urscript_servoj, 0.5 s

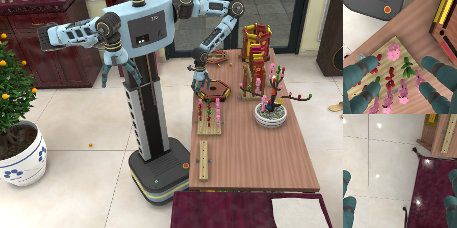R joints 131 56 -107 95 114 -105 -23, 455 -287 569, 0 0 -100, 47 88 0, 112, tips 19 -66 131, 19 66 131, -19 66 131, -19 -66 131. L joints 68 70 -125 139 37 -64 11, 215 229 161, 0 1 -100, -28 96 1, 50, tips 19 33 131, 19 -33 131, -19 -33 131, -19 33 131. Torso joints 867. Base. Camera 1416 -566 1197, -69 34 -64, 51 86 -9
servoj([2.2787, 0.9789, -1.8760, 1.6591, 1.9823, -1.8270, -0.4032]) # right
rq_move(0) # right
set_thumb([0.019, -0.066, 0.131]) # right
set_index([0.019, 0.066, 0.131]) # right
set_middle([-0.019, 0.066, 0.131]) # right
set_ring([-0.019, -0.066, 0.131]) # right
servoj([1.1784, 1.2304, -2.1818, 2.4295, 0.6527, -1.1227, 0.1872]) # left
rq_move(142) # left
set_thumb([0.019, 0.033, 0.131]) # left
set_index([0.019, -0.033, 0.131]) # left
set_middle([-0.019, -0.033, 0.131]) # left
set_ring([-0.019, 0.033, 0.131]) # left
set_torso([0.867])
set_base([0.000, 0.000, 0.0000])

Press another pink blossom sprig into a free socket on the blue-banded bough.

servoj([2.2792, 0.9792, -1.8755, 1.6587, 1.9832, -1.8279, -0.4035]) # right
servoj([0.9967, 1.0820, -2.1493, 2.2955, 0.5220, -1.0746, 0.2629]) # left
set_middle([-0.019, -0.032, 0.131]) # left
set_base([0.000, 0.000, -0.0004])
